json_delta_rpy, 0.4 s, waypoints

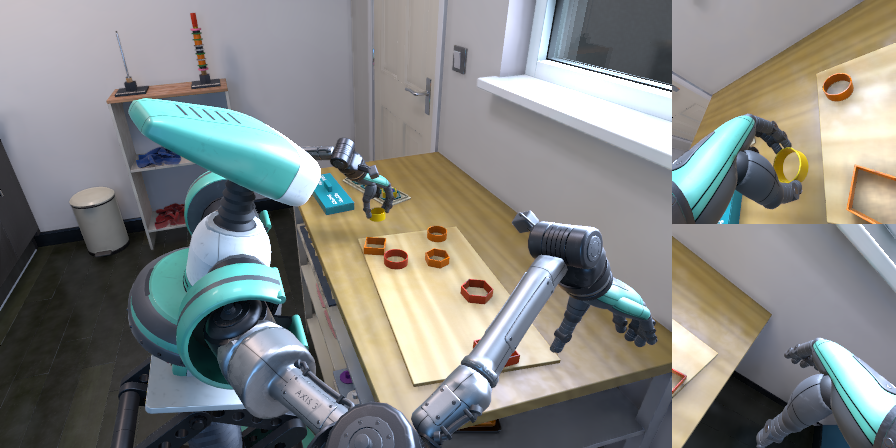R 591 -349 194, 0 0 -100, 100 -1 0, 96, tips 15 -12 123, 21 106 124, 4 106 125, -13 107 122, -28 104 102. L 494 342 76, -1 -1 -100, -93 -36 1, 43, tips 15 -16 124, 24 -74 125, 6 -75 125, -10 -40 64, -21 -39 57. Base. Camera 115 -746 696, 20 84 -50, 97 -25 -5

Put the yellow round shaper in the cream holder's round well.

{"right": {"position": {"x": 0.0, "y": 0.1, "z": 0.1}}, "left": {"position": {"x": 27.1, "y": 149.9, "z": 0.8}, "rotation": {"roll": 0.4, "pitch": -0.2, "yaw": 3.4}, "grip": 0.43, "thumb": {"thumb_x": 0.1, "thumb_y": -1.3, "thumb_z": -0.2}, "index": {"index_x": -0.2, "index_y": 1.0, "index_z": -0.2}, "middle": {"middle_x": 0.0, "middle_y": 0.9, "middle_z": -0.1}, "ring": {"ring_x": -0.1, "ring_y": -0.1, "ring_z": 0.5}, "little": {"little_x": 0.2, "little_y": 0.0, "little_z": -0.1}}}
